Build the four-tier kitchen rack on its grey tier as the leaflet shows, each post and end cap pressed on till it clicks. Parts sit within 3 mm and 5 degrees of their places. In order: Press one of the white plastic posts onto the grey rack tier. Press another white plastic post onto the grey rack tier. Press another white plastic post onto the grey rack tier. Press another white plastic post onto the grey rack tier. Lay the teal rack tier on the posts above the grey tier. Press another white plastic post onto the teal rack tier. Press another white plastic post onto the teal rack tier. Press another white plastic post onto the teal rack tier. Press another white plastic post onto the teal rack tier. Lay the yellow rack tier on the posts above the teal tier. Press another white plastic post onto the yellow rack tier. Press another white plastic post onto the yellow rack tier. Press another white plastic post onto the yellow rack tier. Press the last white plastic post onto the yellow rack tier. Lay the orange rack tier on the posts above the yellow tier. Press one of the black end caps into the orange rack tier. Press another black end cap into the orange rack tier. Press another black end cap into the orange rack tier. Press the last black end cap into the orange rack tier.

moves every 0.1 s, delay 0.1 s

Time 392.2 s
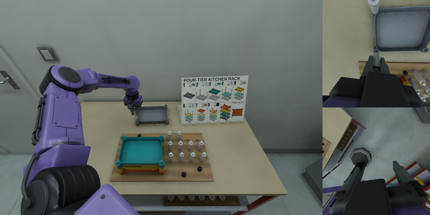C544 R643568225500600500580500440094e559509222 L463658400500600500599500484021e431560335 E538544

L500518498
L500518499
L500517500
L500516500
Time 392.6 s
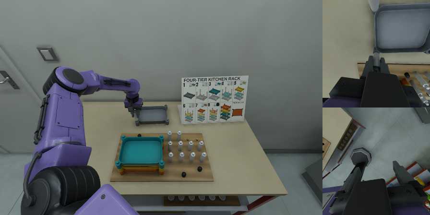C544 R643568225500600500580500440094e559509222 L463665400500600500599500484021e433563337 E538544

L500515501
L500513501
L500511501
hold
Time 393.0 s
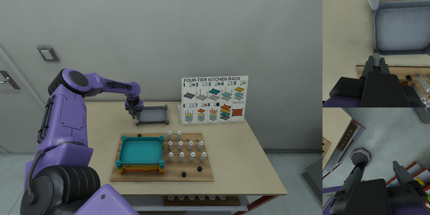C544 R643568225500600500580500440094e559509223 L463667401500600500599500484021e435565339 E538544

hold
hold
hold
L499504500
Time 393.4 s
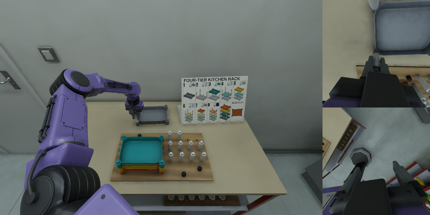C544 R643568225500600500580500440094e559509223 L463667401500600500599500484021e435565339 E538544

L499499500
L500497499
hold
hold
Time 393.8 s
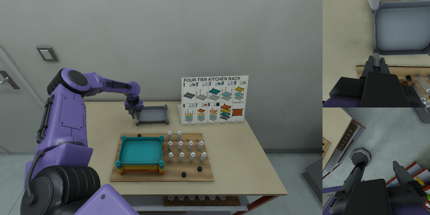C544 R643568224500600500580500440094e559509221 L463666399500600500599500484021e434563336 E538544

hold
hold
hold
L500500501
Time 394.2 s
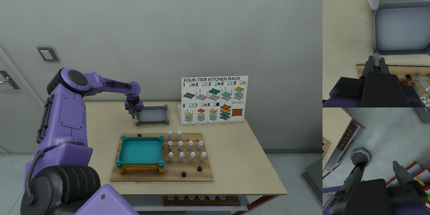C544 R643568225500600500580500440094e559509222 L463666399500600500599500484021e434563337 E538544

hold
L499499501
hold
hold
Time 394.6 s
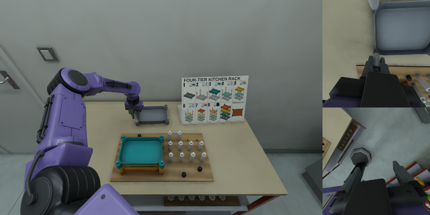C544 R643568225500600500580500440094e559509222 L463666400500600500599500484021e434564337 E538544

hold
L500502500
L500503500
hold
L500500500500500500517
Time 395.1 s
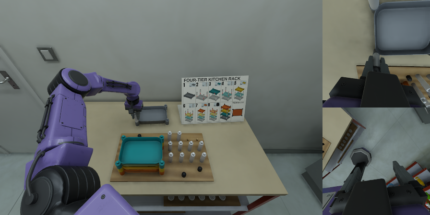C544 R643568224500600500580500440094e559509222 L463667400500600500599500484021e434564337 E538544

hold
hold
hold
L500499499
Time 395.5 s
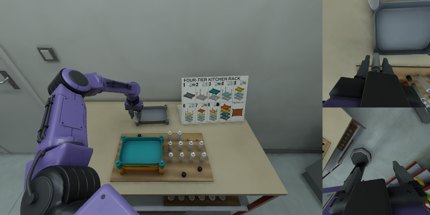C544 R643568224500600500580500440094e559509222 L463667400500600500599500484038e434564337 E538544

L500493499
L500483499e492494496
L500466500e487485491
L503451499e483481488
L513446492503500500500e483474486
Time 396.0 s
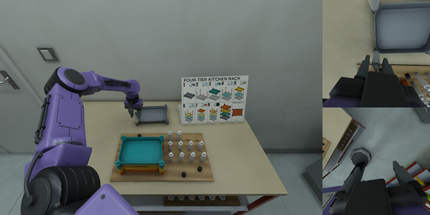C544 R643568224500600500580500440094e559509222 L463660400500600500599500484038e430560335 E538544

L525450483505500499500e486471485
L539463474507500499500e493470486
L548476468508500499500e503472490
L554489465509500499500e512474494
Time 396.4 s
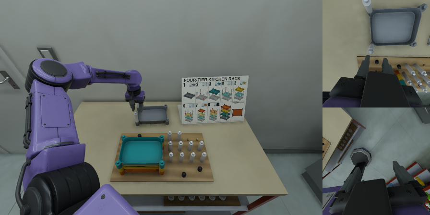C544 R643568225500600500580500440094e559509222 L472644394501600506599500484038e427550330 E538544

L556497464510500498500e520474496
L556502463511500498500e528475498
L556505463511500498500e537474499
L556506463511500498500e545474499
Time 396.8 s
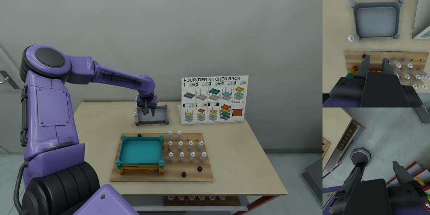C544 R643568225500600500580500440094e559509222 L491643383502598519599500485038e436541329 E538544

L556506464511500497500e554475497
L556505464512501497500e560476493
L556506464512501497500e565480489
L556506463512501498500e568484486
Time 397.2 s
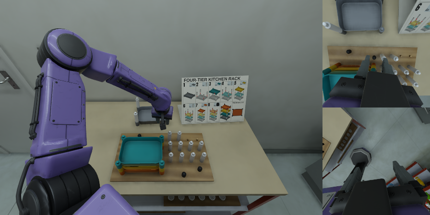C544 R643568225500600500580500440094e559509222 L510645371504595532599500485038e456533328 E538544

L556506463511500498500e568490483
L556505463511500498500e567495480
L556506463511500497500e564501478
L556507463511500497500e562506476
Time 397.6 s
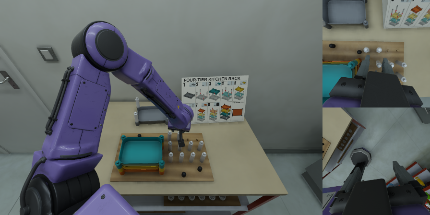C544 R643568225500600500580500440094e559509222 L529647359506589544599501484038e479530322 E538544

L555509464510500497500e559511474
L554511465509500498500e556515473
L550514467508500498500e551519474
L539515474506500499500e539519480
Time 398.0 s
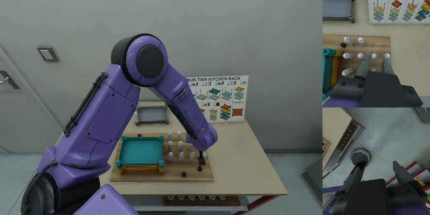C544 R643568225500600500580500440094e559509222 L550651345508583556599500485038e499535313 E538544

L525515482
L512510491
hold
hold
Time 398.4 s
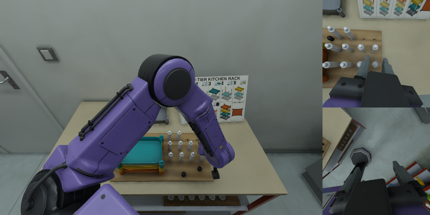C544 R643568225500600500580500440094e559509222 L556654341508581558599501485038e505540310 E538544

hold
hold
hold
hold
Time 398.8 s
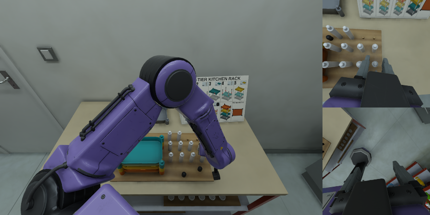C544 R643568225500600500580500440094e559509222 L556654341509581558599500485038e506539310 E538544

L500506501
L500513501
L501524500
L501532500e513524503
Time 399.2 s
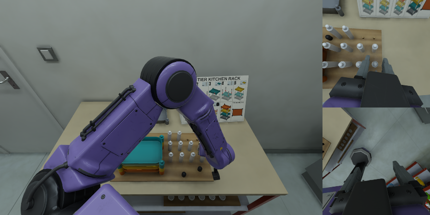C544 R643568225500600500580500440094e559509222 L556658341509581558599500485038e508542310 E538544

L501535499e510530510
L500534500e505531515
L500527500e503526513
L500520500e503519507
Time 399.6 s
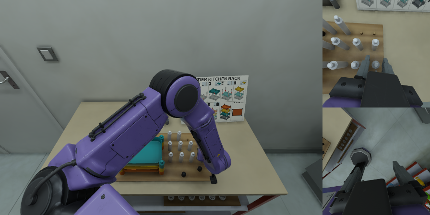C544 R643568225500600500580500440094e559509222 L556668341508581558599501485038e510552314 E538544

L500511500e502510503
hold
hold
L499500500500500499462
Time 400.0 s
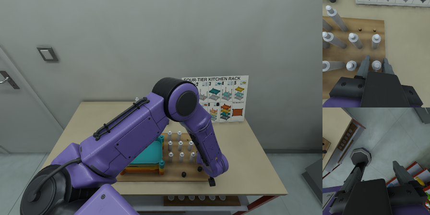C544 R643568225500600500580500440094e559509222 L557673341509581558599500485038e511555314 E538544

hold
hold
L500500500
hold
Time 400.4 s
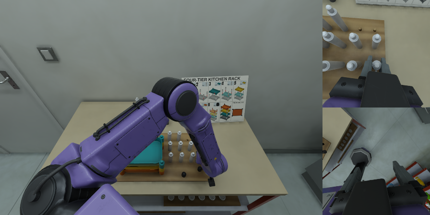C544 R643568225500600500580500440094e559509222 L556673341509581558599500485024e511555314 E538544

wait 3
L500500499
hold
hold
L501494500
L500485500
L500469500
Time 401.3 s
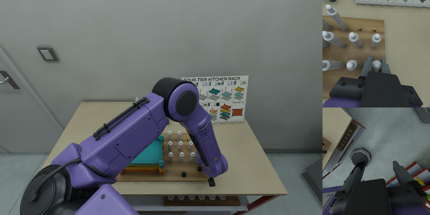C544 R643568224500600500580500440094e559509222 L557671341509581558599499485024e510553314 E538544

L499456500e484466497
L499443502e476459498
L497438505500500501500e470457499
L492440517e464461503
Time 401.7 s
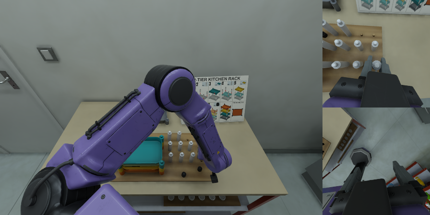C544 R643568225500600500580500440094e559509222 L556657341510581558599499484024e503540313 E538544

L486449531e460469509
L479465546e460482517
L474481556e462493522
L471494562e466502525
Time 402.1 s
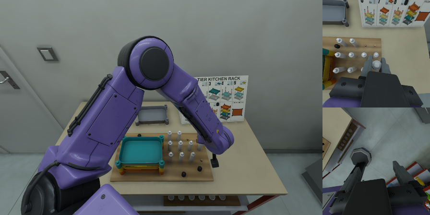C544 R643568225500600500580500440094e559509222 L552640352509581558599500484024e490532318 E538544

L471499564e467507525
L471500564e469510523
L471500563e469512522
L471500562e471514520
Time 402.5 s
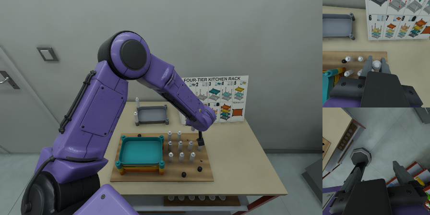C544 R643568224500600500580500440094e559509222 L542640373509581558599500484024e479536326 E538544

L471500563e472515519
L471500563e474517518
L470500563e476519517
L471500563e478522516
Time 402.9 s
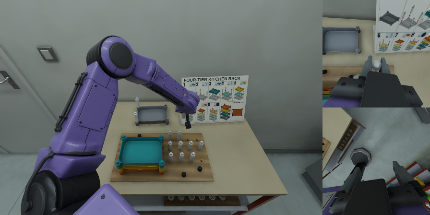C544 R643568225500600500580500440094e559509222 L532640394509581558599500484024e470541332 E538544

L471501563e481525515
L471503563e484529515
L472505563e488533514
L473510562e492540514
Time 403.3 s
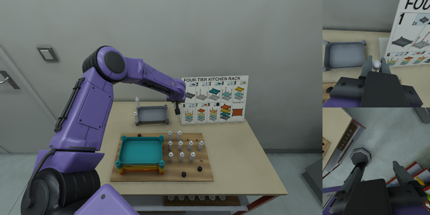C544 R643568225500600500580500440094e559509222 L521641415509581557599500485024e464551337 E538544

L474516559
L476527552
L481536542
L489538526
